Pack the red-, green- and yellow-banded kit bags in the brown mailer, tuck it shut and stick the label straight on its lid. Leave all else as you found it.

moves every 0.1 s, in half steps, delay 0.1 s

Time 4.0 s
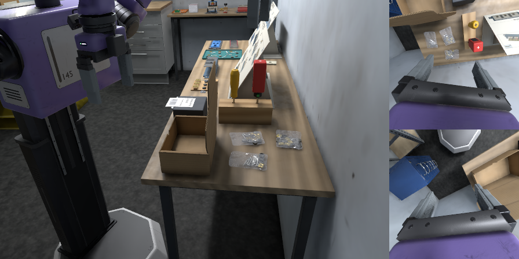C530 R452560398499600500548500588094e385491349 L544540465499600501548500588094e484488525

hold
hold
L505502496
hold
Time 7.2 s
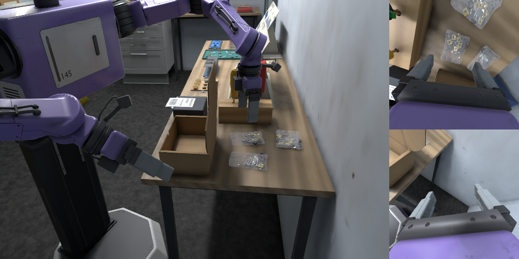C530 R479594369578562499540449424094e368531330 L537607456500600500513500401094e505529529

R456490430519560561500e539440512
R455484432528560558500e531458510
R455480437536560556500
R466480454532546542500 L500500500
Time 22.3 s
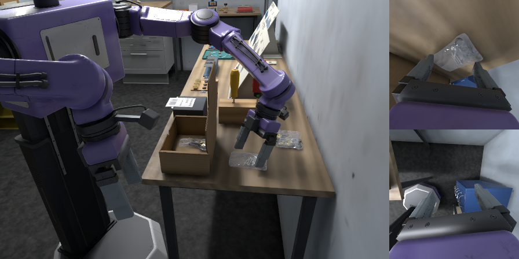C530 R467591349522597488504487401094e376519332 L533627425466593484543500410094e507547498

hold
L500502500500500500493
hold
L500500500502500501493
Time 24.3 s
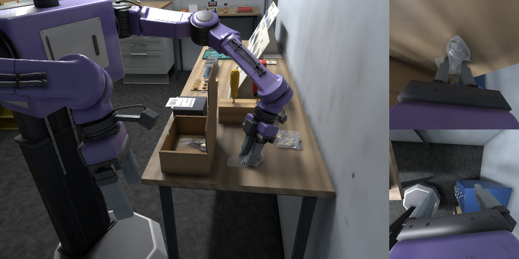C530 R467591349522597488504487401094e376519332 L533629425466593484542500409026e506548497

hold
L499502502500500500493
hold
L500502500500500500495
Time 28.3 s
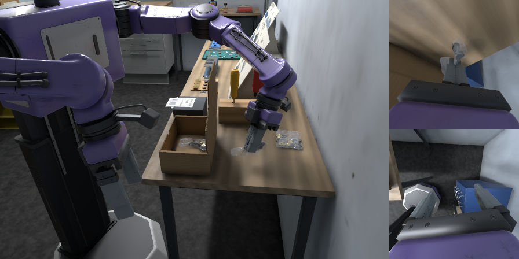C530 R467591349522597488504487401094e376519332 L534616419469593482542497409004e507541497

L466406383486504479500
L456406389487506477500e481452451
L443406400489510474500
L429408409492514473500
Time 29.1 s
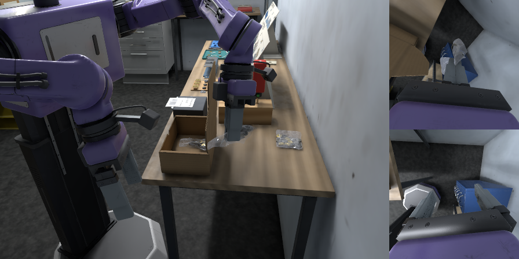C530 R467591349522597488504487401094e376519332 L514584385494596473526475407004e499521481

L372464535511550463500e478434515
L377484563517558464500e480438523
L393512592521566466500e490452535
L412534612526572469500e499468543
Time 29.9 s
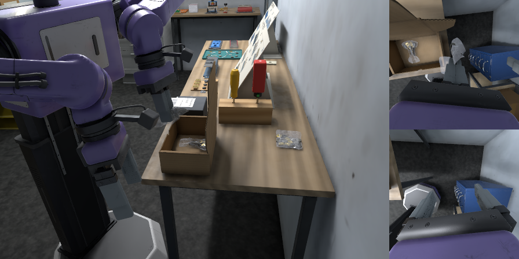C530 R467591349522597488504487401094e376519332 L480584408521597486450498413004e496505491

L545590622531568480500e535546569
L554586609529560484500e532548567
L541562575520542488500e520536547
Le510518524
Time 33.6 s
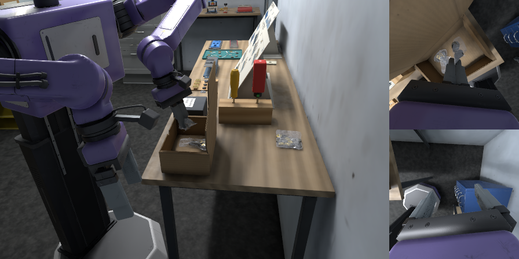C530 R467591349522597488504487401094e376519332 L489603434530595495417524450004e503514506

hold
hold
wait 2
L504536500
L510572499
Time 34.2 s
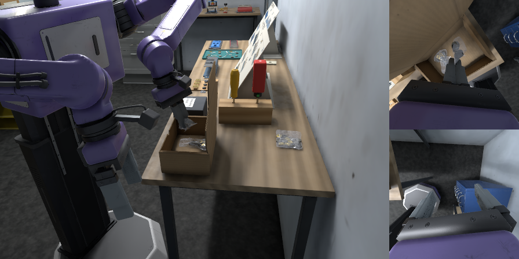C530 R467591349522597488504487401094e376519332 L489603434530595495417524450004e503514506

L514602499e517562473
L515604497e516566475
L513592498e513562480
L509574500500500500540
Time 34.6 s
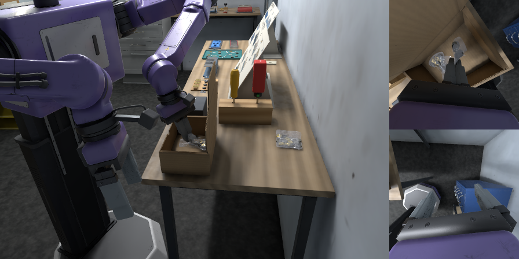C530 R467591349522597488504487401094e376519332 L491617434530595496417524450004e505522502

L504546500500500500540
L502522501498500499538
hold
hold
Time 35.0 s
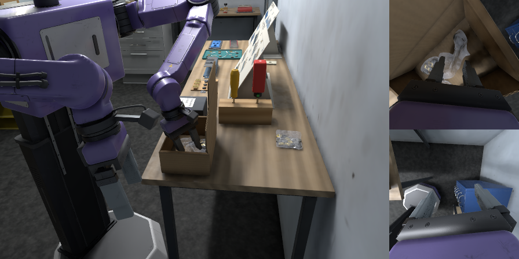C530 R467591349522597488504487401094e376519332 L492627434530595496417524450049e506529499

hold
hold
hold
hold
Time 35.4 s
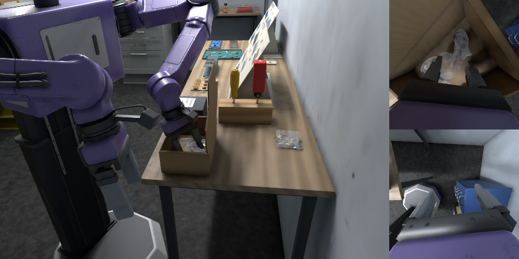C530 R467591349522597488504487401094e376519332 L492627434531595495417524450056e506529500

L500500500
hold
hold
hold
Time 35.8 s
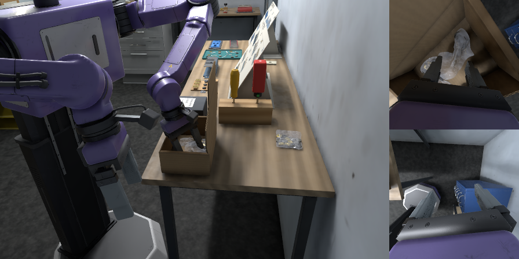C530 R467591349522597488504487401094e376519332 L492627434531595495417524450056e506529500

hold
hold
hold
hold
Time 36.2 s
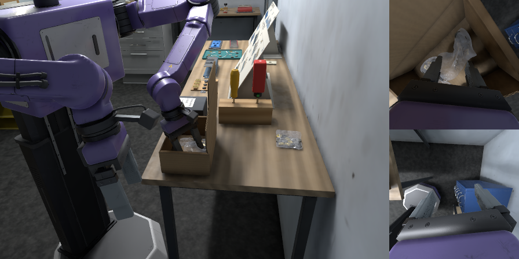C530 R467591349522597488504487401094e376519332 L492627434531595495417524450056e506529500

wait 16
L500492500
L495458502
L490418501500500500538e491450520
L486384501498498499500e485430528
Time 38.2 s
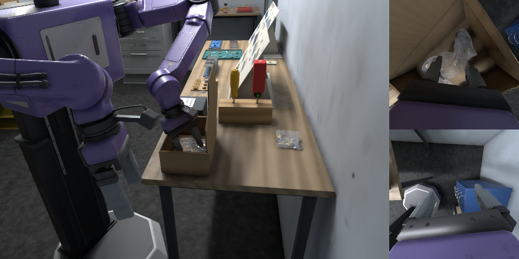C530 R467591349522597488504487401094e376519332 L492623434531595495417524450056e506527500

L484372500496494498500e481426535
L488360498489486494500e474418538
L491352495482478490500e468416542
L498346495476470489500e460414549
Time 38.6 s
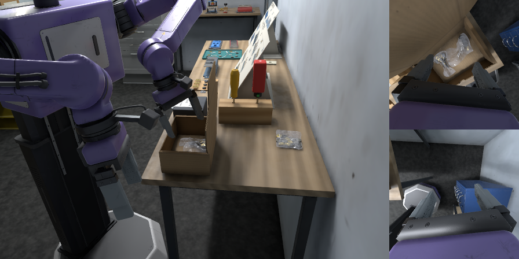C530 R467591349522597488504487401094e376519332 L490601433533594492420523445094e503515506

L504344497473466490500e455422553
L512344500473462492500e454432559
L521346500469456494500e455442562
L538352502466450500500e456456565
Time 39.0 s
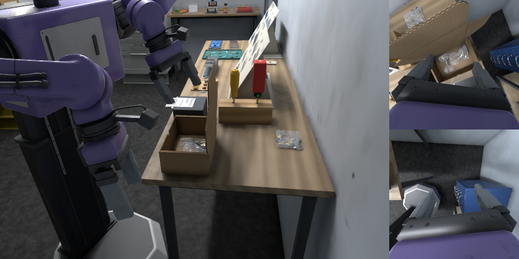C530 R467591349522597488504487401094e376519332 L490574433540590485434517427094e496501516

L553360506464442503500e461468563
L579386513463434509500e471484557
L599418520466428513500e485496544
L616466525470424518500
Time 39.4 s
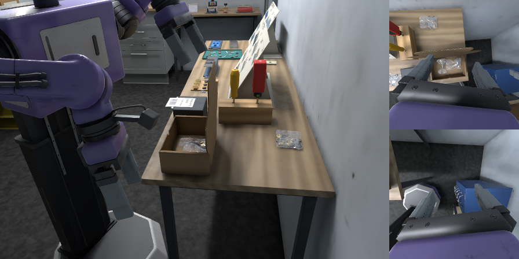C530 R467591349522597488504487401094e376519332 L498553434544588481459501409094e489495527

L629506527476424519500
L631544528482426520500
L629570527488432518500
L620588527493438517500e534534471
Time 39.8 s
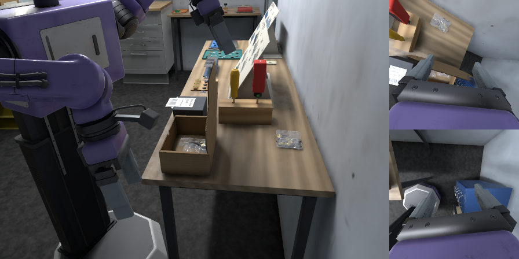C530 R467591349522597488504487401094e376519332 L519550438541590486504483402094e490497530

L614600525498442517500e538540459
L607610522500446516500e540544451
L603616520503450515500e538546443
L597620519503454515500e539552437
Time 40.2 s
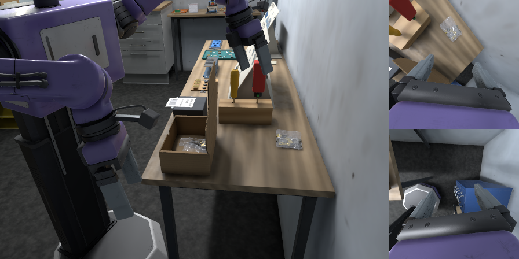C530 R467591349522597488504487401094e376519332 L540566443534594497541482411094e496503523

L592622518506456515500e537562431
L589626517506458515500
L587628516508458515500
L585630515508460515500
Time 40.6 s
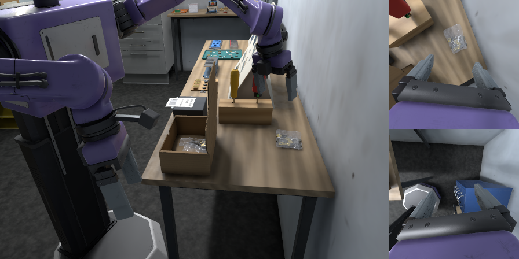C530 R467591349522597488504487401094e376519332 L558590446522597509568491428094e503513512

L579624513508464514500
L553588508505476507500
L526546503
hold
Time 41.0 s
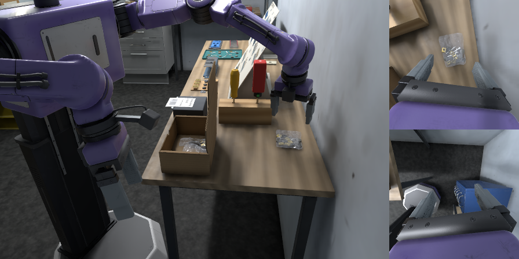C530 R467591349522597488504487401094e376519332 L570608448512598517581500442094e506530495

L498502499
hold
hold
hold
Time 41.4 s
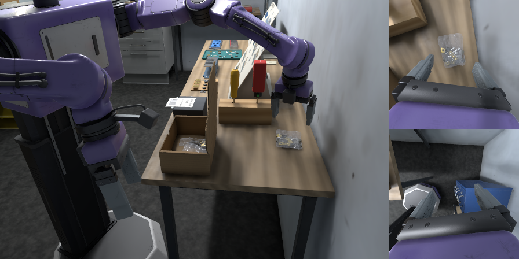C530 R467591349522597488504487401094e376519332 L571609448512598517582499443094e506531494

hold
L498500499
hold
hold
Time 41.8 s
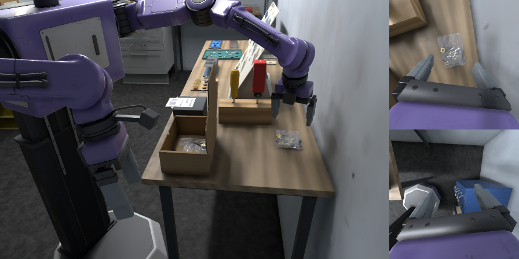C530 R467591349522597488504487401094e376519332 L571609448512598517582499443094e506531494

hold
L502534508
L505568516500502500500
L505594523502504501500e504558500
L508592523500504500500e503556499
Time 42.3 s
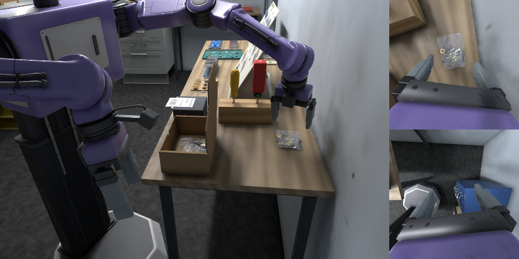C530 R466591349522597488504487401094e376519332 L571614449512598517582500442094e506534494

L507578520e501550498
L507560513
L503534506
L501516503
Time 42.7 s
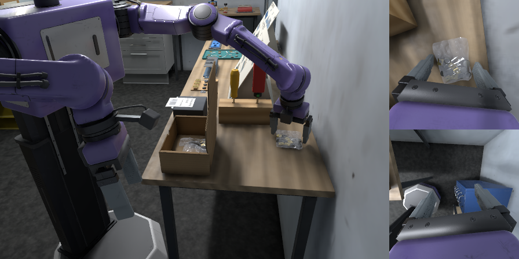C530 R467591349522597488504487401094e376519332 L572628453512598517581500441094e506543493

hold
L499500502500500500493
hold
L500500500500500500493
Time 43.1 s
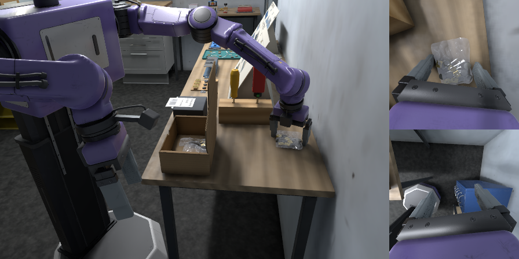C530 R467591349522597488504487401094e376519332 L573630453512598517581500441094e506544493

hold
L501500498500500500493
hold
L500500500500500500493
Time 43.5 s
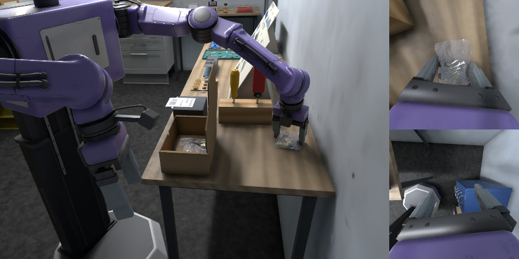C530 R467591349522597488504487401094e376519332 L572630453512598517581500441074e506544493

hold
L499500502500500500493
hold
L500500500500500500493
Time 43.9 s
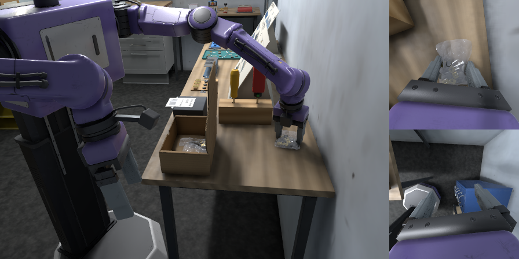C530 R467591349522597488504487401094e376519332 L572630453512598517581500441060e506544493

hold
L500500500500500500493
hold
L500500500500500500493
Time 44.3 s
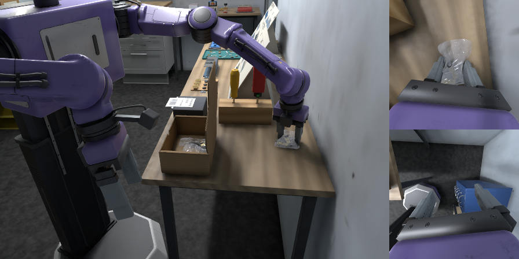C530 R467591349522597488504487401094e376519332 L572630453512598517581500441047e506544493

hold
L500500500500500500493
hold
L500500500500500500493
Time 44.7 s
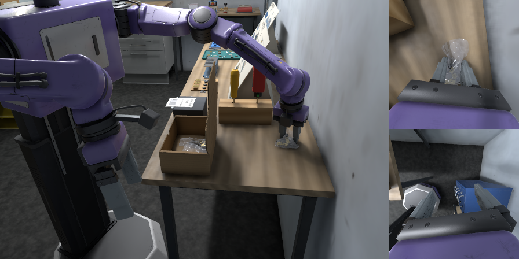C530 R467591349522597488504487401094e376519332 L573630453512598517581500441034e506544493

hold
L500500500500500500493
hold
L500500500500500500493
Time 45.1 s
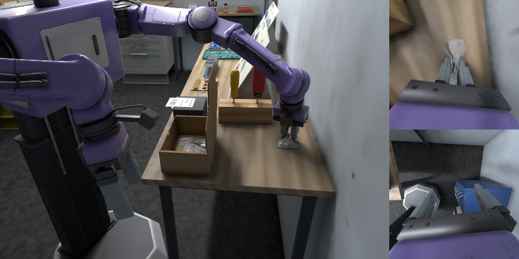C530 R467591349522597488504487401094e376519332 L573630453512598517581500441021e506544493

hold
L500500500500500500495
hold
L500502500500500500497
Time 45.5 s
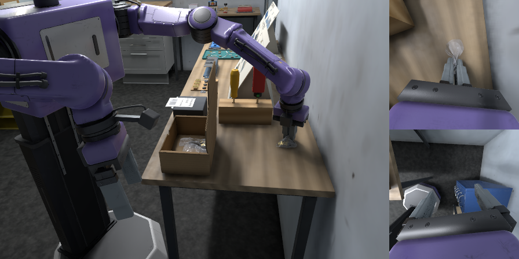C530 R467591349522597488504487401094e376519332 L573630453512598517581500441010e506544493

hold
L499500502500500500497
hold
hold
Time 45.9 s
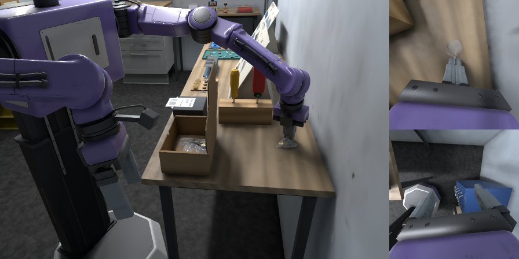C530 R467591349522597488504487401094e376519332 L573630453512598517581500441004e506544493

hold
hold
L500502500500500500504
hold
hold
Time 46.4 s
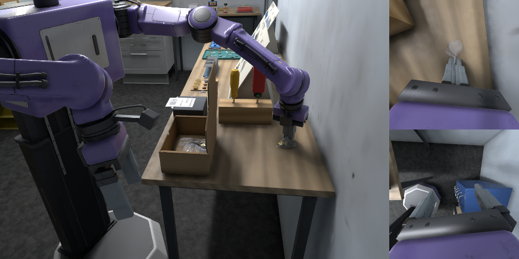C530 R467591349522597488504487401094e376519332 L572630453512598517581500441005e506544493

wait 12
L499462497500498500500
L497422494500492500500
L497374494503472499500
L491350495504450500500
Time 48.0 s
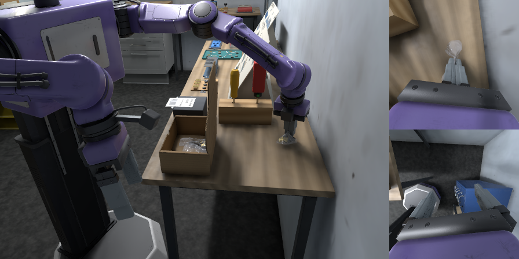C530 R467591349522597488504487401094e376519332 L572623452512598517582500443004e506540494

L488336498505430498500e489430487
L480334503506422497500e486428488
L468338512506418497500e484424500
L455340521507418495500e480412512
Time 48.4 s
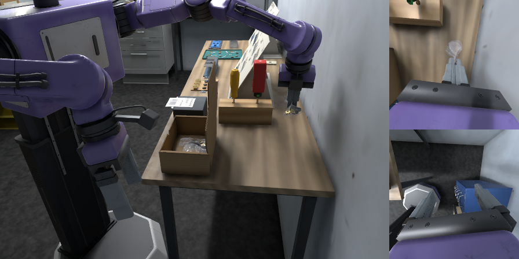C530 R467591349522597488504487401094e376519332 L570596452506597524598499479004e505528493

L438348530507418495500e477406531
L424354539507420495500
L412366545506424494500
L400376550506428494500
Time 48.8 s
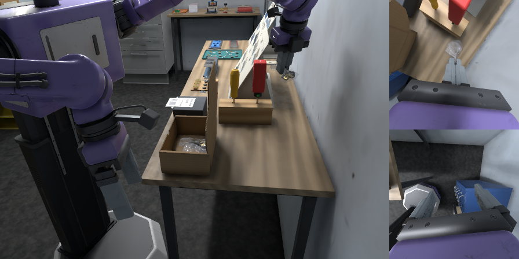C530 R467591349522597488504487401094e376519332 L559570457497596527596495527004e501511498

L387392557507430492500
L377404558505434491500e425404584
L367422560503438490500e415414590
L360436560503442490500e406426593
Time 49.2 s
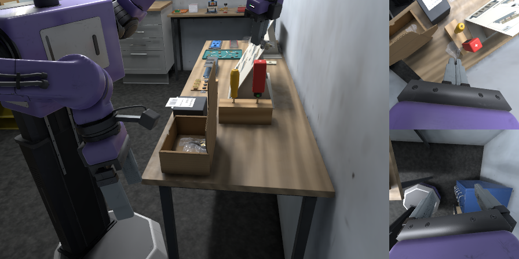C530 R467591349522597488504487401094e376519332 L543553465492596528580490559004e490493511

L355458558502448488500e400436591
L351478551500452487500e406458597
L349508539499460486500e438496610
L352534524497466485500e485544619
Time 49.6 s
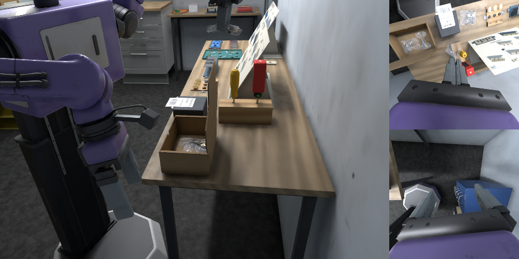C530 R467591349522597488504487401094e376519332 L516545476492597525554483583004e474481528

L366566500493476483500e530574600
L386592479490482481500e559586567
L412614452485492481500e579582518
L435626431484498482500e581562476
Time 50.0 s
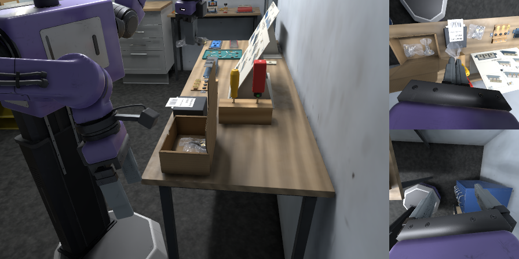C530 R467591349522597488504487401094e376519332 L495554477498598522540481589004e475490545

L460630410481504485500e576538436
L481632401480508487500e564516407
L498630394479512489500e561514392
L509628391481516489500e560526382
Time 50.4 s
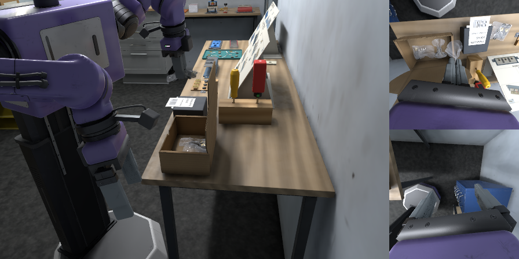C530 R467591349522597488504487401094e376519332 L487579461509599512540486591004e488498537

L516626388480516491500e557544383
L518618391481516492500e550556391
L513582423485512494500e533544427
L507542458e516524466
